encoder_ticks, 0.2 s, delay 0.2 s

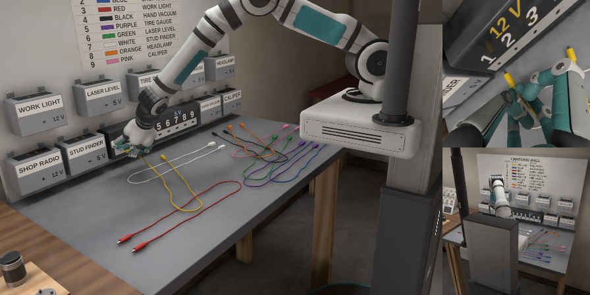R joints -38 53 83 -61 27 -87, 701 366 72, 60 -4 -80, -79 6 -60, 14, tips 0 28 100, 26 -8 108, 8 -2 143, -8 -2 142, -26 -9 108. Torso joints 752. Base. Camera -284 1068 526, 60 -71 -36, -77 -63 -5
1621,2654,2989,1360,2361,1061,14,0,28,100,26,-8,108,8,-2,143,-8,-2,142,-26,-9,108,752,0,0,2048

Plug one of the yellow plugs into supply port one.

1623,2659,2984,1356,2358,1062,11,0,28,100,26,-8,108,-4,-4,137,4,-5,136,-26,-9,108,752,0,0,2048
